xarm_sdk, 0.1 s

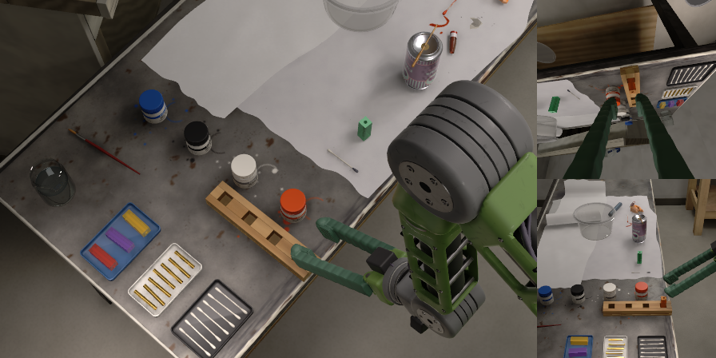R 480 374 107, 55 51 -66, -68 73 0, 42. Camera -1 422 1433, 42 2 -91, -7 -100 -5
arm.set_servo_cartesian([479.6, 374.1, 107.4, -179.7, 48.8, -136.7])
arm.set_gripper_position(255)

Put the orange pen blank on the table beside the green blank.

arm.set_servo_cartesian([461.6, 382.0, 99.6, -180.1, 48.1, -135.0])
